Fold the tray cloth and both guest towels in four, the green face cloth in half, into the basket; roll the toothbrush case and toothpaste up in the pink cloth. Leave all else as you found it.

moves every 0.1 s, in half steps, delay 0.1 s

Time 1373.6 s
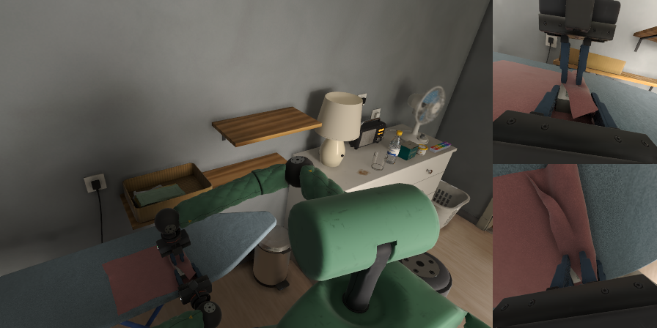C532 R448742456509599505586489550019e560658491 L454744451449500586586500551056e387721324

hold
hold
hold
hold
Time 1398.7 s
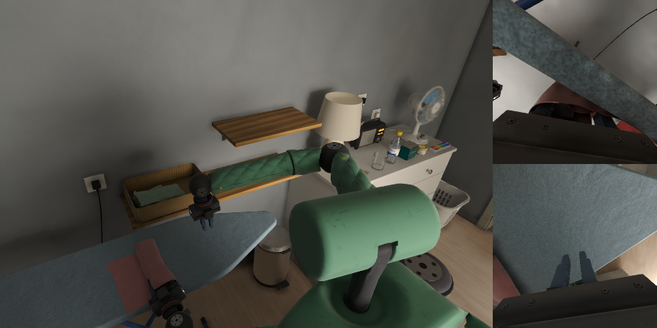C532 R473724484509599505586489550019e592646499 L432740438449500586420538453056e410747275

L497488495517498475500e513510500
L497490495516500474500e511508499
L495488496516500474500e512512497
L495488496517500475500
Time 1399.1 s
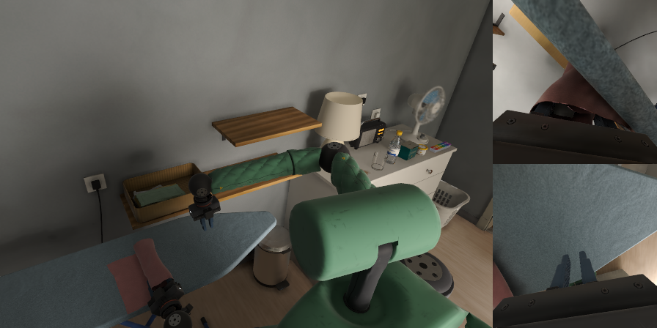C532 R473724484509599505586489550019e591646499 L431738437449500586430558459056e414749273

L494490495517500475500
L495490493516500474500
L497490495514500476500
L497492495516500474500e517512498
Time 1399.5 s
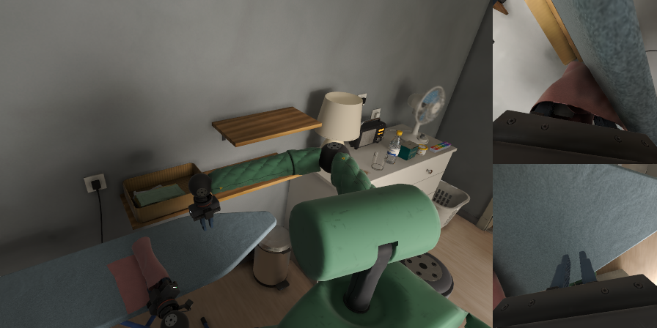C532 R473724484509599505586489550019e591646499 L430737436449500586443575467056e417752271

L495492493517500475500e515510497
L495492493517500475500
L495494493516500474500
L495494496516500474500
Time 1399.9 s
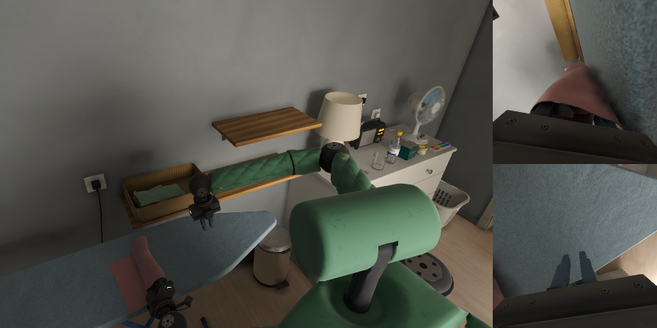C532 R473724484509599505586489550019e591646499 L428736435449500586460588476056e422754268

L494496495516498474500e523516500
L495496493516498474500
L497496495514500473500
L497498495514500473500e547532499
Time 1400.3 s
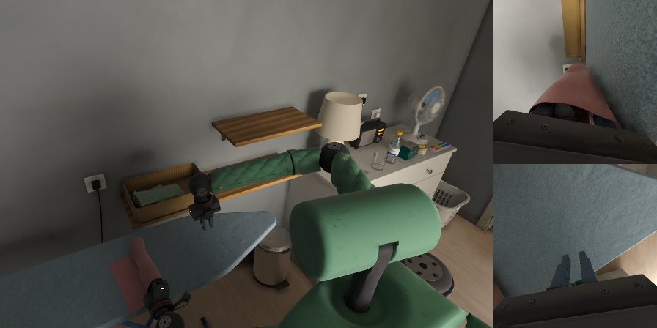C532 R473724484509599505586489550019e591646499 L426735434449499586478597488056e427757266

L494498495516500474500e571544500
L495498493516498474500e584548503
L495496493516498474500e588546509
L497496495516500474500e587544510
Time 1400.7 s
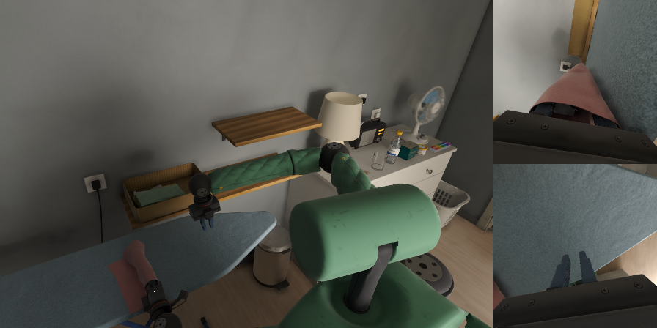C532 R473724484509599505586489550019e591646499 L424736433449501586501600500056e446767264

L495496496516500474500e588542514
L494496495517500475500e583536518
L495498493517500475500e581532521
L495496493516498474500e580530525
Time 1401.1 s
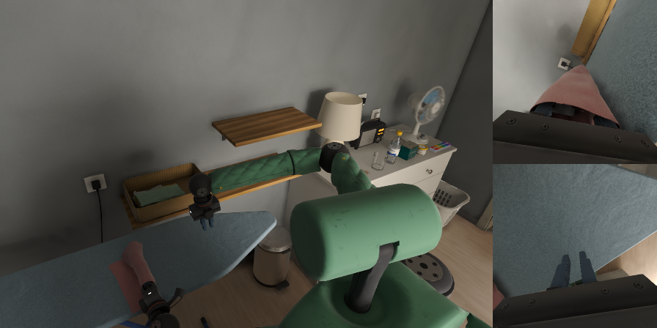C532 R473724484509599505586489550019e591646499 L423736432449500586521597512056e464775266

L495496493516498474500e577526528
L494498495517500475500e574524529
L494500495517500475500e570522530
L495502493516500474500e563518530
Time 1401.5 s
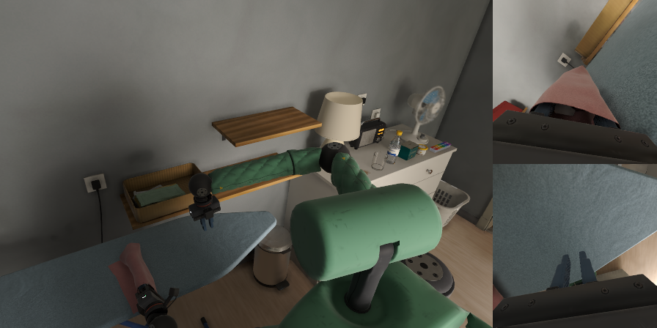C532 R473724484509599505586489550019e591646499 L421736432449500586537590522056e477779269

L495500493516500474500e558514530
L494502495516500474500e549512529
L492502494516500474500e546510529
L495504493516500474500e549508531
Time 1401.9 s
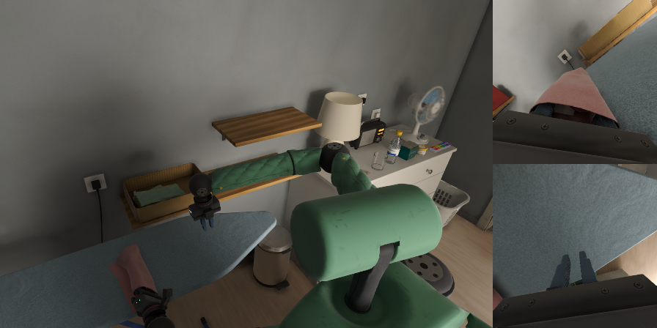C532 R474724484509599505586489550019e591646499 L420737431449501586556576532056e493782274

L495502493517498475500e543506529
L494504495517498475500e540506530
L494506495517500472500e543506532
L494506495516500474500e539504531
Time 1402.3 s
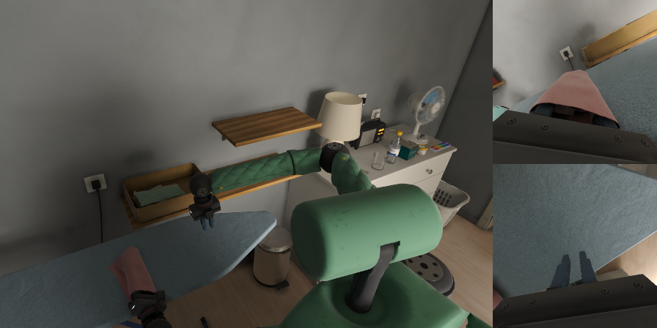C532 R474724484509599505586489550019e591646499 L418738430449500586569559541056e503783279

L494506495516500474500e538504533
L495506493516500474500e541504535
L495506493517500475500e536502531
L495506493517500475500e535500533
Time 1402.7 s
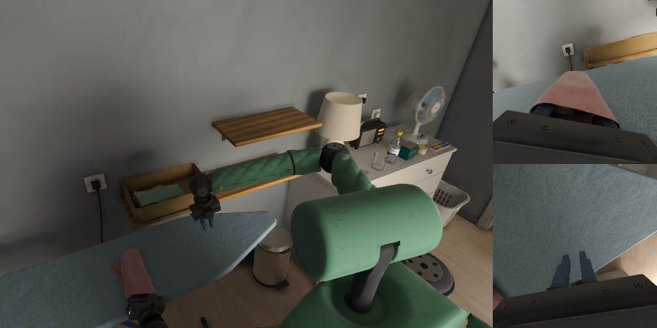C532 R474724485509599505586489550019e591646499 L417740429449501586578542546056e510784283

L495508493516500474500e540500537
L495508496516500474500e532500533
L495508496516500474500e509500517
L497508495514500476500e495502503
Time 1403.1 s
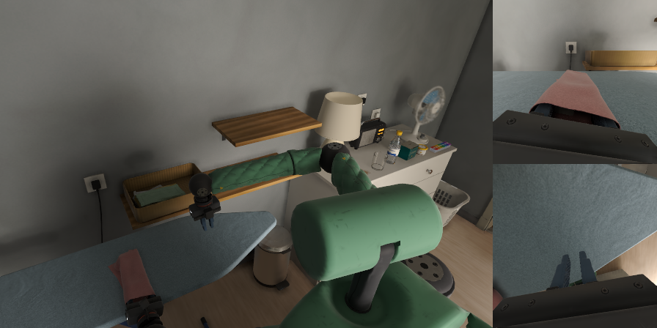C532 R474724485509599505586489550019e591646499 L416742428449500586585517550056e519783288

L497508495513500477500e496502505
L498504496510500485500e500500510
hold
L501498498501500498500
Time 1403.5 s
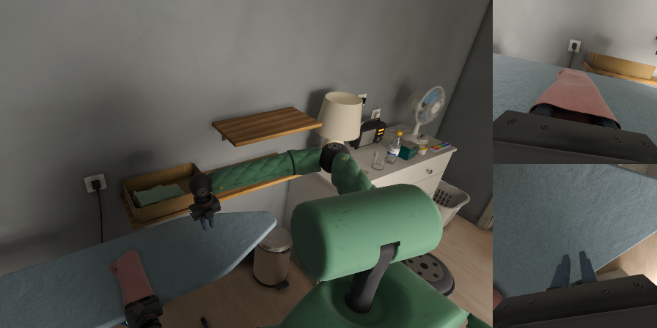C532 R474724485509599505586489550019e591646499 L415744428449500586586501551056e520783288

hold
L498498499501502498500
hold
hold
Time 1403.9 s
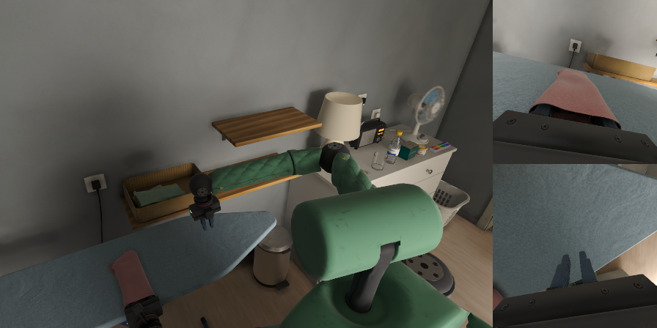C532 R474724485509599505586489550019e591646499 L415744428449500586586500551056e520783288

hold
hold
hold
hold
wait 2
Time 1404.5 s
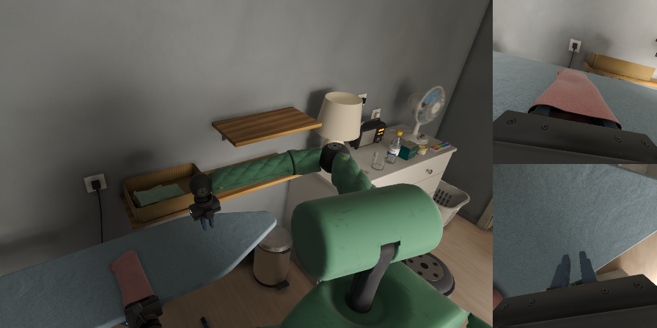C532 R474724485509599505586489550019e591646499 L415744428449500586586500551056e520783288

hold
hold
hold
L501498498500500500510
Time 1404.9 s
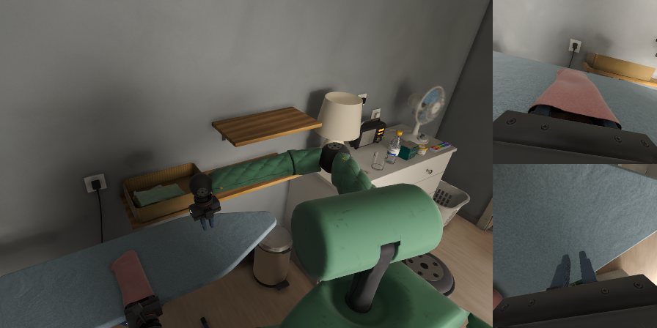C532 R474724485509599505586489550019e591646499 L415744428449500586586500551056e520783288

L501498498500500500507
hold
hold
hold
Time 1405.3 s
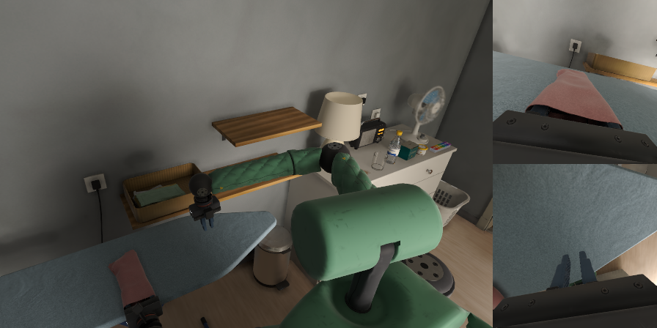C532 R474724485509599505586489550019e591646499 L415744428449500586586500551063e520783289

hold
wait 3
L501498496
L502498494
L503496492
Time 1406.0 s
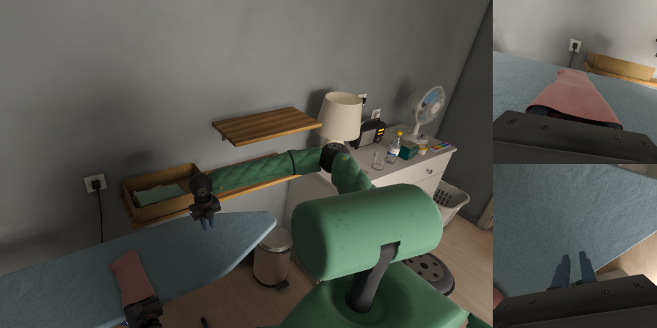C532 R474724485509599505586489550019e591646499 L415744428449500586586500551063e520783288

L505496491
L506498489
L506500489
L507498488
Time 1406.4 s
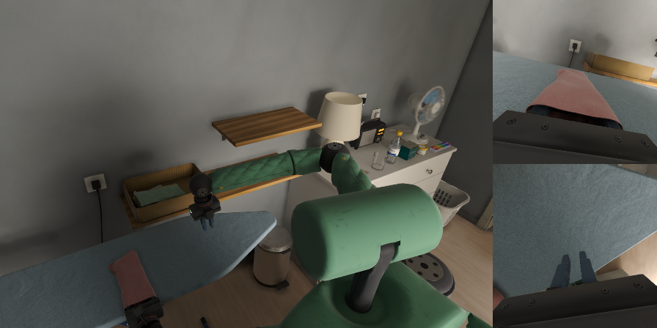C532 R474724485509599505586489550019e591646499 L416744426449500586586500551063e522783286

L506498487
L506498487
L506496489
L506496489
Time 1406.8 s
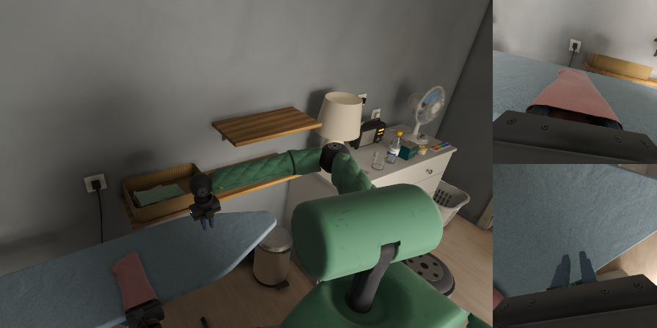C532 R474724485509599505586489550019e591646499 L417744424449500586586500551063e523782284

L506498487
L506498487
L507498488e492500491
L506498489e492500491
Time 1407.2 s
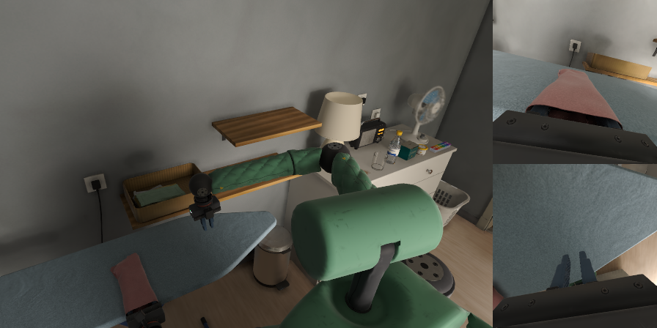C532 R474724485509599505586489550019e591646499 L419744422449500586586500551063e524782282

L504498488e495500496
L505498491e499500502
L503498492e498502503
Le498502506
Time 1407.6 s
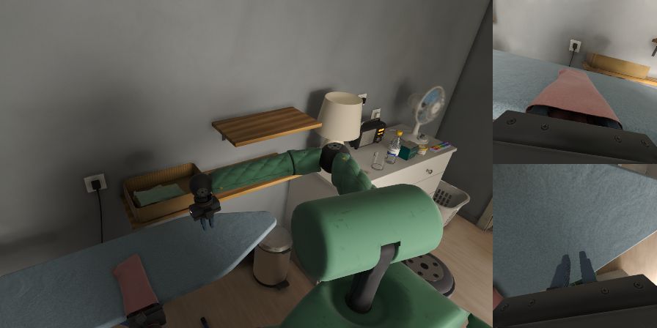C532 R474724485509599505586489550019e591646499 L420744420449500586586500551063e524781279

hold
hold
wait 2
L498498496
hold
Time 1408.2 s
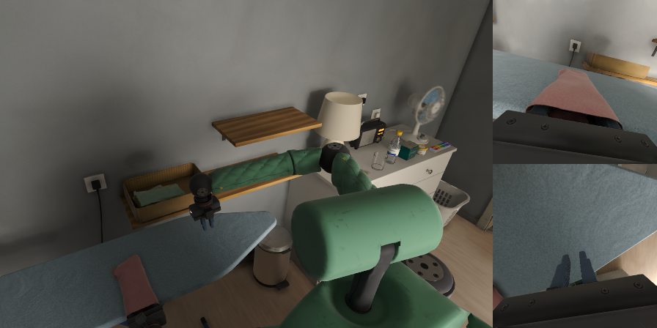C532 R474724485509599505586489550019e591646499 L420744420449500586586500551063e524781279

hold
L500498497500500500495
hold
hold
L500498497500500500495
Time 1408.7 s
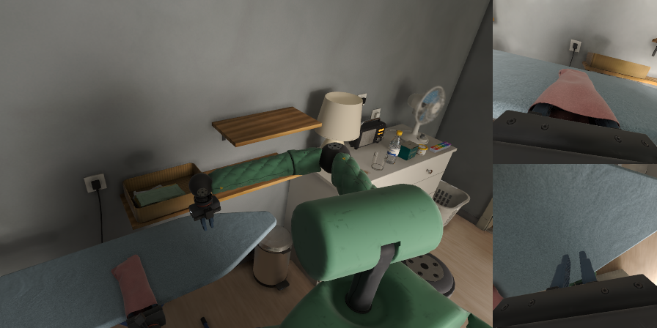C532 R474724485509599505586489550019e591646499 L419744420449500586586500551058e524781279

hold
L501498498
hold
L501498498500500500495
